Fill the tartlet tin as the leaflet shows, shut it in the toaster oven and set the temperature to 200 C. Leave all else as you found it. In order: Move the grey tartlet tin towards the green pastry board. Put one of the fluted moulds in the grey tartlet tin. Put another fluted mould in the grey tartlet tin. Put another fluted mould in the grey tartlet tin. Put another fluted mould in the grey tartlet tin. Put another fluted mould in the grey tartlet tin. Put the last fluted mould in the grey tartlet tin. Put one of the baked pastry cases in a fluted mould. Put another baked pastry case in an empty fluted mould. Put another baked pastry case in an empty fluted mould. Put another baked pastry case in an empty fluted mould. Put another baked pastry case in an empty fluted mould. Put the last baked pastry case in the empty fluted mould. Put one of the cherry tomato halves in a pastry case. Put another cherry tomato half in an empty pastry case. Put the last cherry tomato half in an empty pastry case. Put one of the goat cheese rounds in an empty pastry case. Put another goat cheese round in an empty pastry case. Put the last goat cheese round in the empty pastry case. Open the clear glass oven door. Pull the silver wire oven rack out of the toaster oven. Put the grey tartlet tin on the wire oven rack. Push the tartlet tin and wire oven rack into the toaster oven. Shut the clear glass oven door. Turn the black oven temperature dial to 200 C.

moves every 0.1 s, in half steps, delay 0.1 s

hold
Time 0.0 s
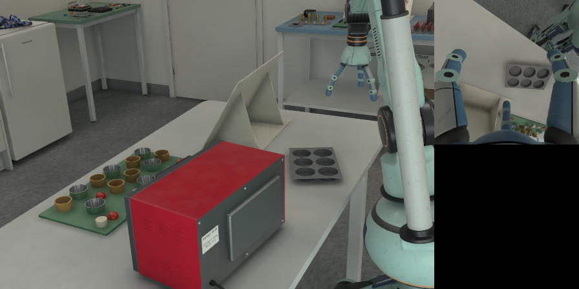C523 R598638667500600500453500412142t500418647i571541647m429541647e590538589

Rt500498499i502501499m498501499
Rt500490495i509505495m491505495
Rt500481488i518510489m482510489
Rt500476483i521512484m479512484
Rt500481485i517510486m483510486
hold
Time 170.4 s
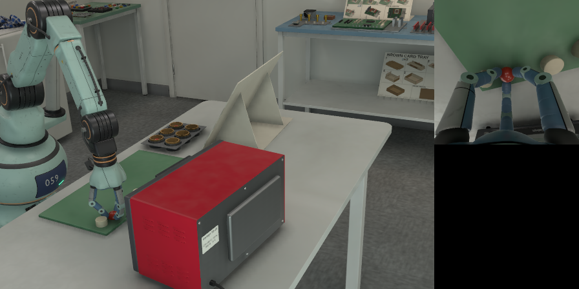C523 R417680571500600500597500523021t500482647i517510647m485509646e378559625

R523470576500494500500
R530486596499492502500i492493496m506497498
R531494603500490500500
R530500603502492501500
R531500605502492501500
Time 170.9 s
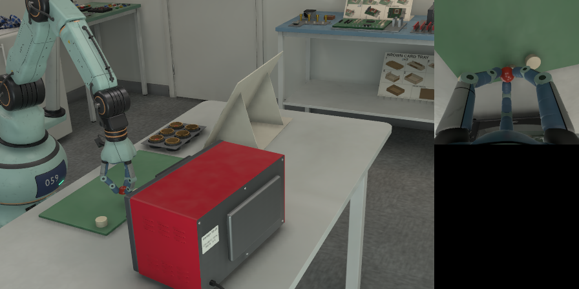C523 R423674594500600499596500530021t500482647i517510647m485509646e378551639

R531500603502492501500
R531500603503490499500
R530500603503492499500
R531500605500492500500
R531500603500492500500
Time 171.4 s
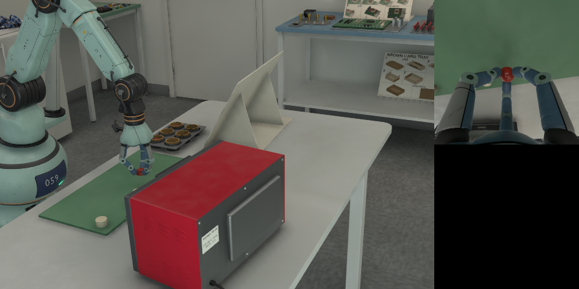C523 R431674622500600499593501537021t500482647i517510647m485509646e379548650

R531500603503490499500
R531500603503490499500
R531500605503492499500
R531500605502492501500
R530500603502492501500
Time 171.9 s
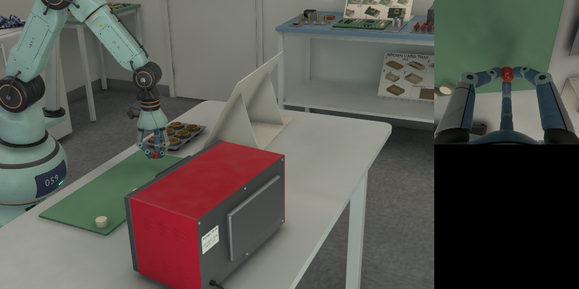C523 R440674654500600499589501545021t500482647i517510647m485509646e382548660

R531500603503492499500
R531500605503492499500
R531500603502492501500i492492496
R531502603502490501500
R531502605503492499500
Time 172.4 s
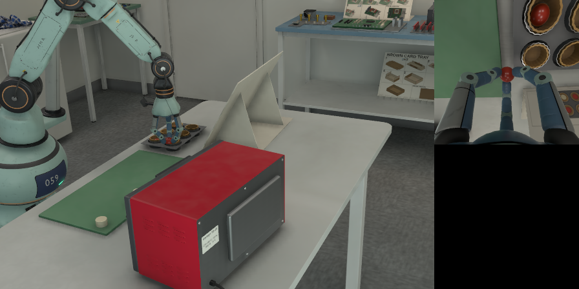C523 R448674679499600499586501551021t500482647i517510647m485509646e388551670

R530504603501494498500
R526506586
R521506571503498499500
R512504544
R505504519
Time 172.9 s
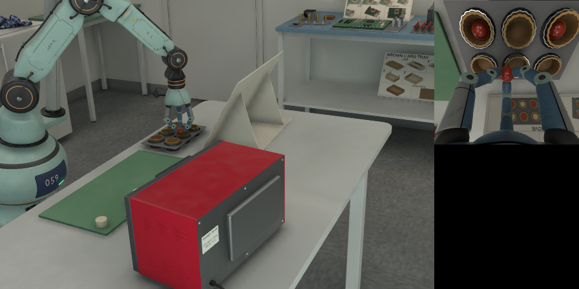C523 R455676703500600500584500555021t500482647i517509647m485509646e394556680

R504502506
R501500503
hold
hold
R500500500
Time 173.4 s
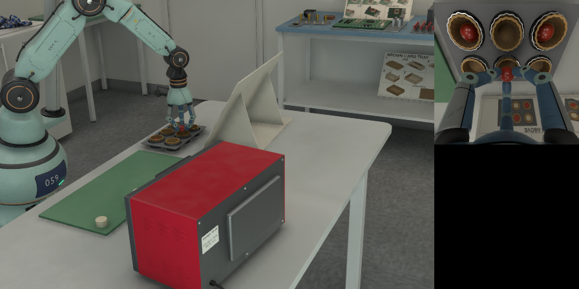C523 R455676704500600500584500555021t500482647i517509647m485509646e394557680

hold
R500502500
R500512500
R500522500t500505498i493495497m504498499
R500516500t500502499i498498499m501499499
Rt500499500i501500500m499501500
Rt500497500i503501500m497502500
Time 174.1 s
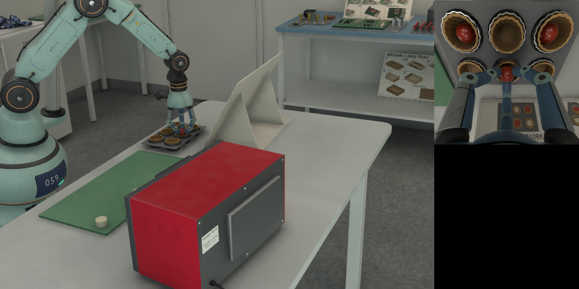C523 R455679704500600500584500555022t500481647i518510647m485509647e395558681

R500500500t500495500i504502500m496503500
Rt500493499i506504499m493504500
Rt500495500i504503499m495503500
hold
hold
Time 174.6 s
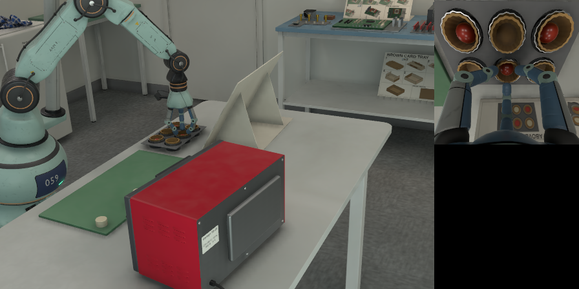C523 R455679704500600500584500555037t500473647i524513646m478514647e395558681

Rm499500500
Ri499500500
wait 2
R496476483t500497500i503502500m497502500
R490458461
R483468430i503501500
R477490407
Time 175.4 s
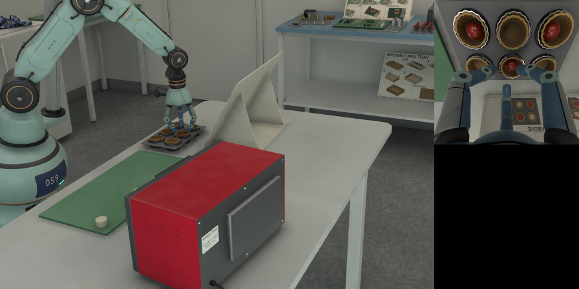C523 R454674699501600500583499555043t500471647i525515646m475515647e391553676

R476498395
R473500396
R473500396
R473500396497500501500
R476500395
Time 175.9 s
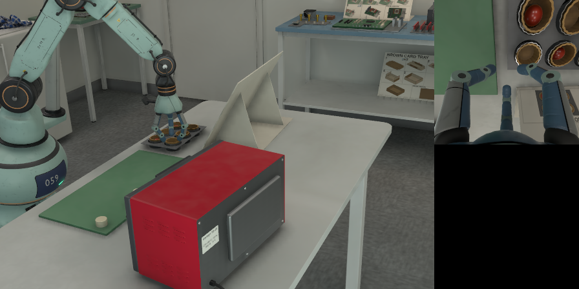C523 R447673671500600501583499555044t500470647i526515646m474515647e384549664

R474500394
R475500397
R474500394
R474500394
R474500394
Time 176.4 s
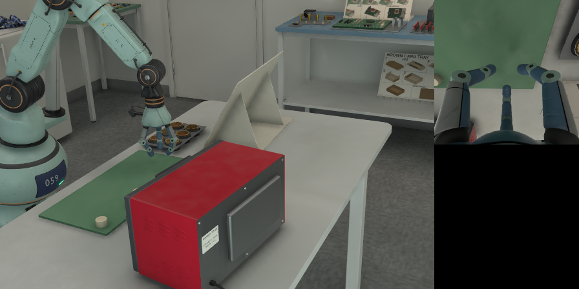C523 R439673639500600501583499555044t500470647i526515646m474515647e381548655

R473500396
R473502396
R475506397
R476512400
R478518416
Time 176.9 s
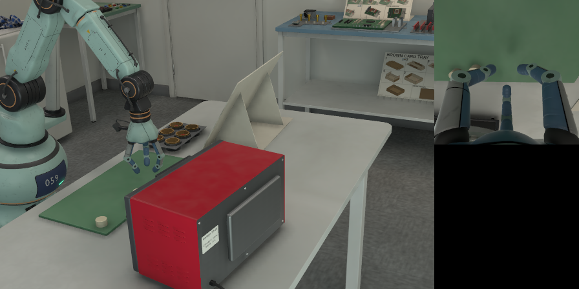C523 R432674611500600501584499555044t500470647i526515646m474515647e380551644

R482520432
R489514459
R496506479
R499502493
R501502498
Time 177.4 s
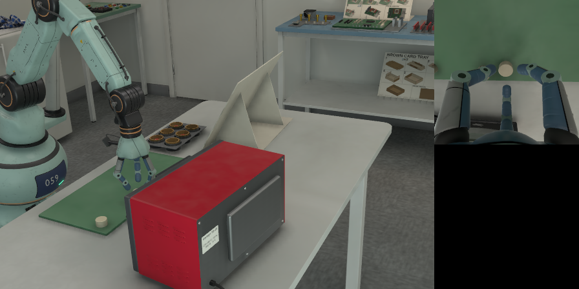C523 R429677600500600500584500555044t500470647i526515646m474515647e381554639

hold
hold
hold
R500514500
R500526500
R500528500
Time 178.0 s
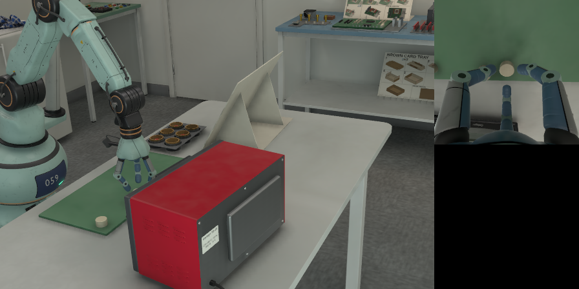C523 R429680600500600500584500555044t500470647i526515646m474515647e382555638

R498522499
R500514500
R500504500
hold
Rt500507500i495497500m505497500
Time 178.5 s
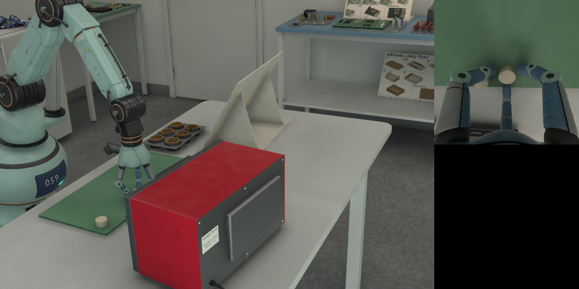C523 R429684600500600500584500555044t500471647i526515646m474515647e384557637

Rt500513500i490494500m510494500
Rt500513500i490494500m510494500
Rt500509500i489494500m511493500
Rt500502499i497499499m502498499
Rt500506496i493496496m506496496
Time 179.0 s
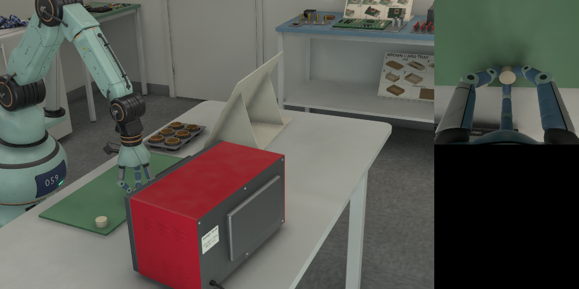C523 R429683600500600500584500555027t500480648i519511648m481511648e384556637

Rt500507496m507496495
Rt500505498i495497497m505498497
Rt500504498
hold
hold
